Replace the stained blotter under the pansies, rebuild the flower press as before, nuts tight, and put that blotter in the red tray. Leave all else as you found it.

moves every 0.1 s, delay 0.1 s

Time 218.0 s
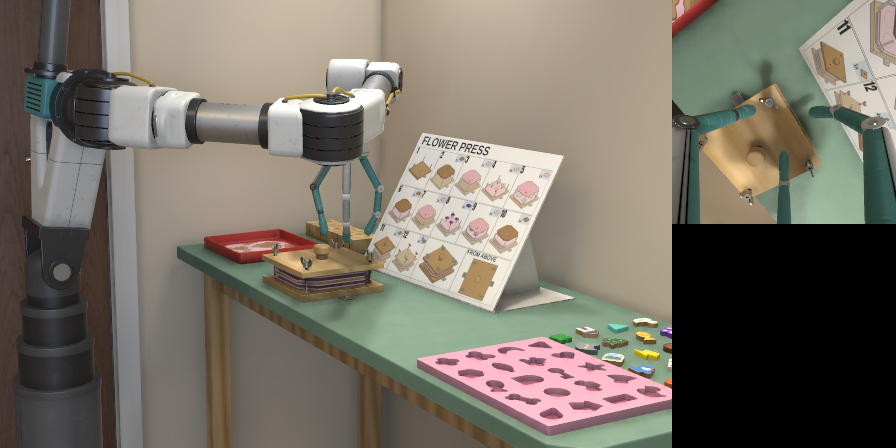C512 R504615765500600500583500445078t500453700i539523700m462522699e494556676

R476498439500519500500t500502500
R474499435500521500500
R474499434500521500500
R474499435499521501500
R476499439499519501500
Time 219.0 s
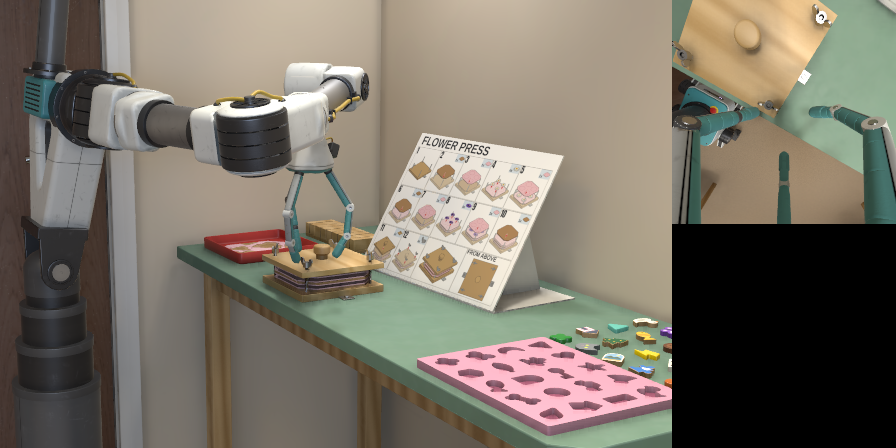C512 R487616721501600500549500413076t500456699i539523700m462522699e468554635

R499510500
hold
R499500501
hold
hold
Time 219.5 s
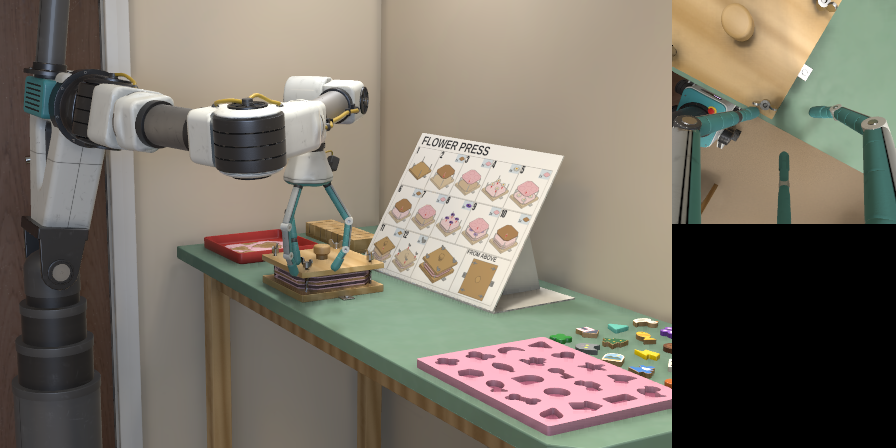C512 R487621720500600500548500412076t500456699i539523700m462522699e467555634

R502499509
R507499516
R516499516
R522499508
R523499494
R518499483
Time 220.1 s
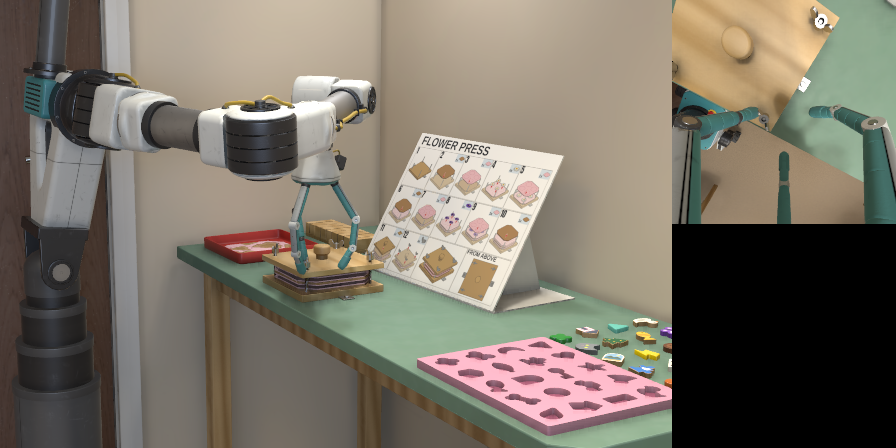C512 R491621724500600499548500412076t500455699i539523700m462522699e471556638

R505499476
R492499475
R479499483t500505500
R473499494500500500500
R473499508t500504500
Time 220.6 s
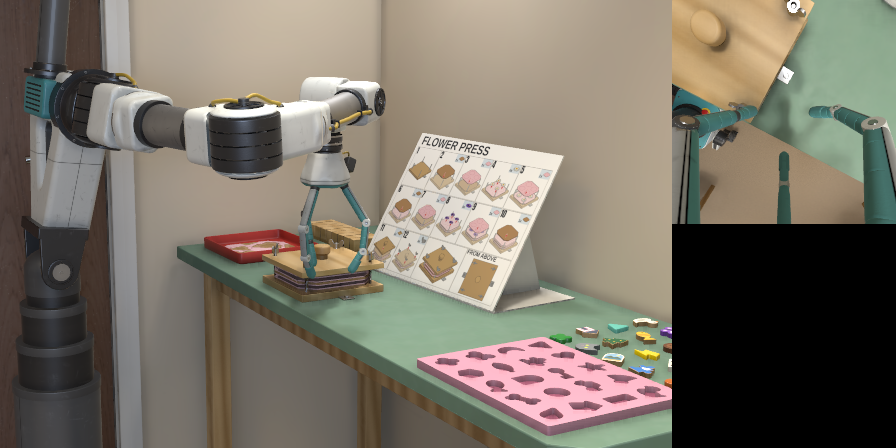C512 R494621716501600500547500412078t500454700i539523700m462522699e464555632

R480499520
R494499526e519502516
R507499526t500495500
R519499516t500494501
R525498505t500494501
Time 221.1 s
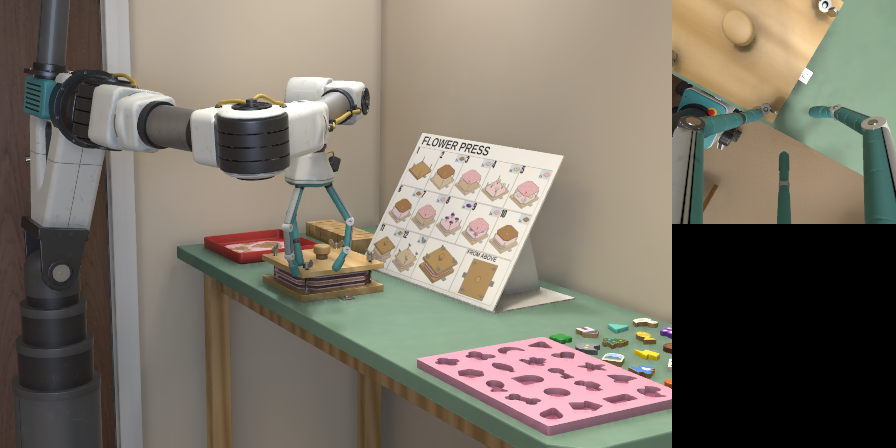C512 R488621722500600500548500412073t500460699i539523700m462522699e469555636

R522499490
R514499479
R500499474t500502499
R488499477t500504499
R477499487t500506499
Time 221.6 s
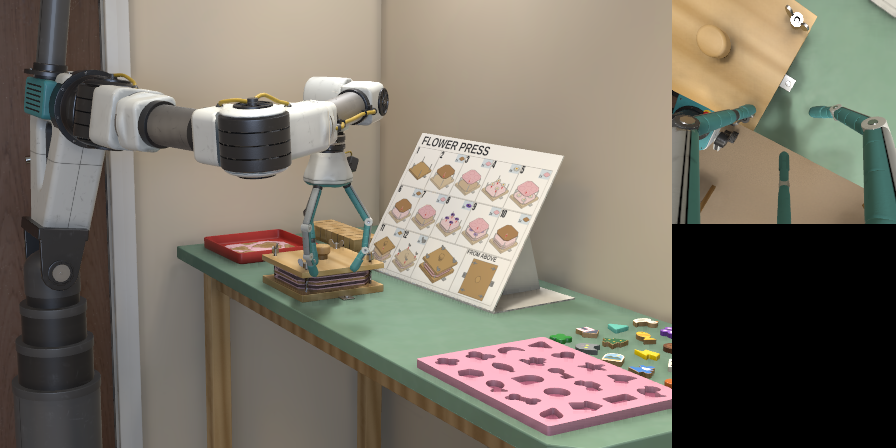C512 R496621719500600500548500412080t500450700i539523700m462522699e467555635

R472499499t500507499
R475499512t500506500
R484499523
R500499527t500497501
R512499524t500494501
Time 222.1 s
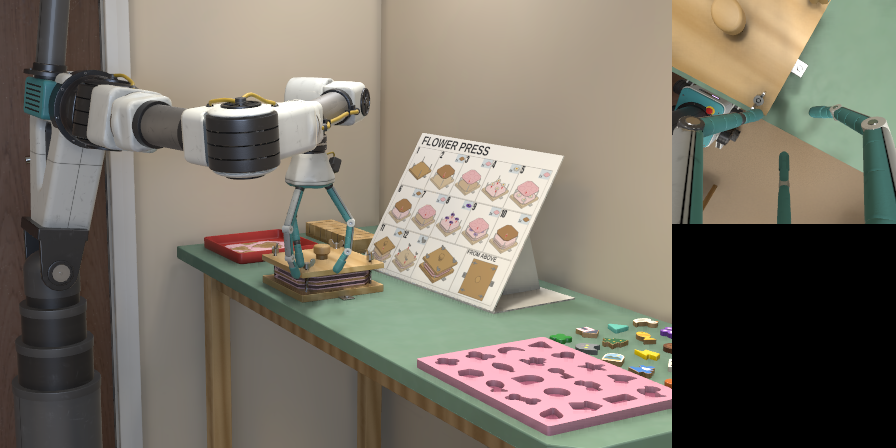C512 R487621719500600500547500412071t500463699i539523700m462522699e468555635

R521499512t500493501
R525499500t500495500
R520499486t500497500
R510499477
R495499475t500503500
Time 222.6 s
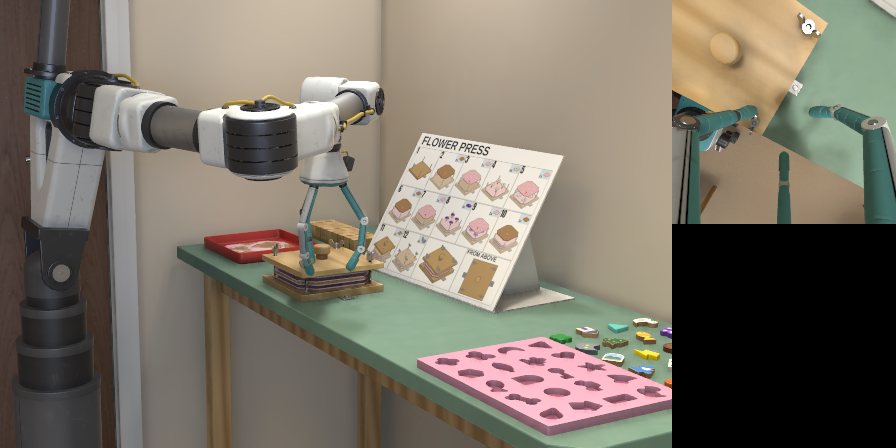C512 R495622722500600500548500412079t500451700i539523700m462522699e470556638

R483499479t500506499
R475499491t500507499
R472499504t500506499
R478499517t500503500
R490499526t500499500
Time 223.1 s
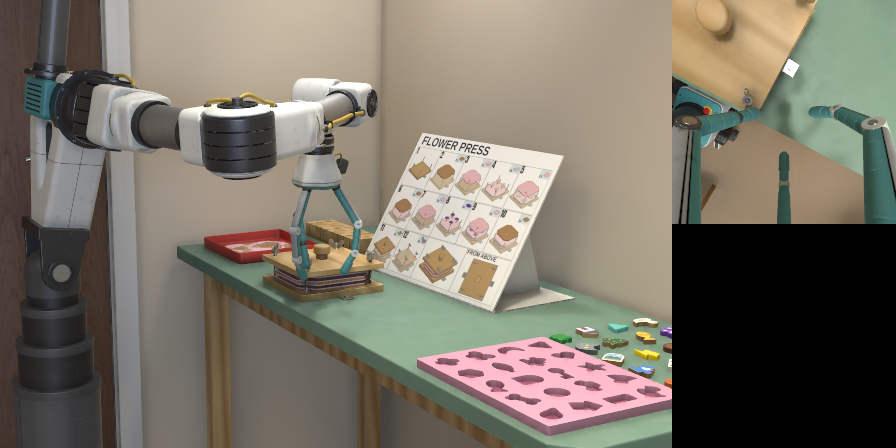C512 R490622716500600500547500412074t500459699i539523700m462522699e463554631

R505499526t500496501
R516499521t500493501e517501515
R523498508t500493501
R525498495
R517499482t500499500
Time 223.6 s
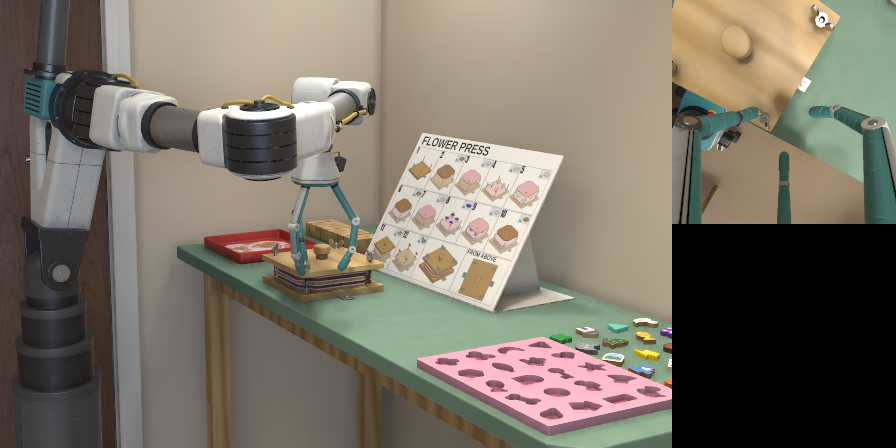C512 R492622724500600500548500412078t500453700i539523700m462522699e471555638

R505499474
R490499476t500504500
R479499483t500506500
R475499498t500507500
R475499510t500506500
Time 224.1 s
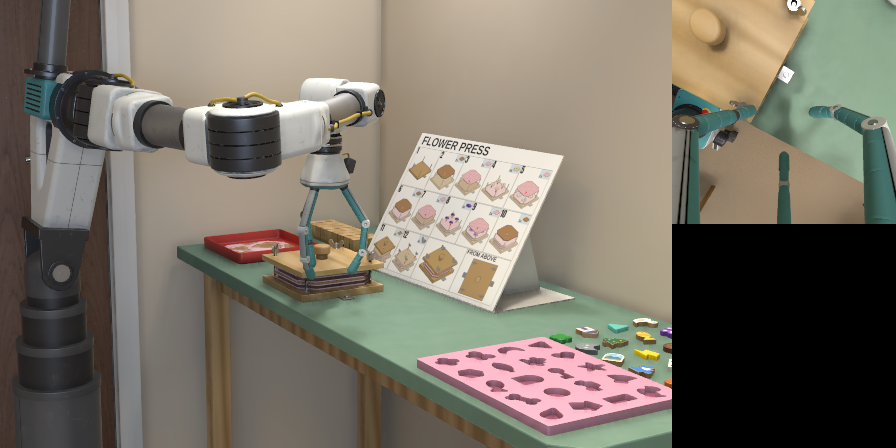C512 R494622716501600500547500412078t500452700i539523700m462522699e464554632

R483499513t500501500
R492499511
Rt500495500
R499498503t500493500
R499498502t500492500
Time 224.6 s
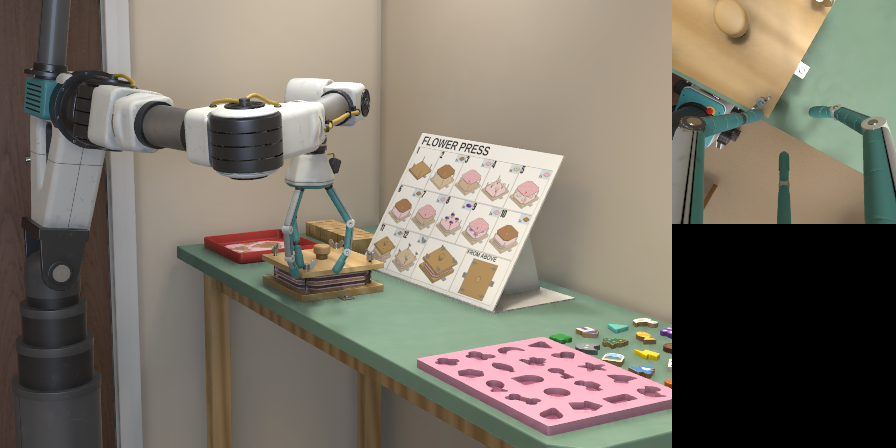C512 R488622718500600500547500412072t500462699i539523700m462522699e466555633

Rt500492500
Rt500493500
Rt500494500
hold
Rt500497501
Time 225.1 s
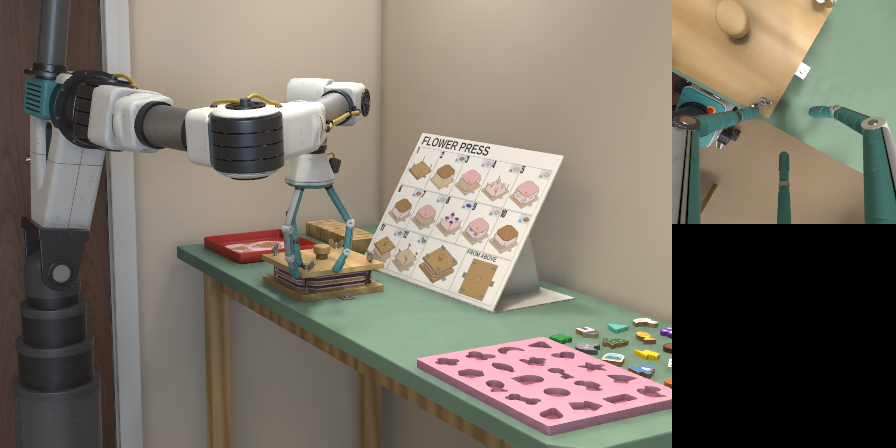C512 R488622719500600500548500412077t500454699i539523700m462522699e466555634

hold
hold
R501499505t500499500
R503499510
R505499513
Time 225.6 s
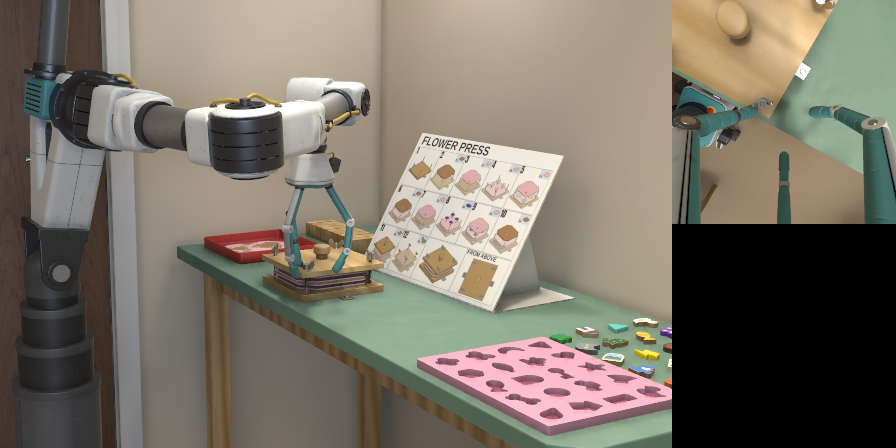C512 R488622719500600500548500412077t500454700i539523700m462522699e466555634

R508499513t500499500
R510499512
R512499511t500495501
R512499510
R512499509t500494501
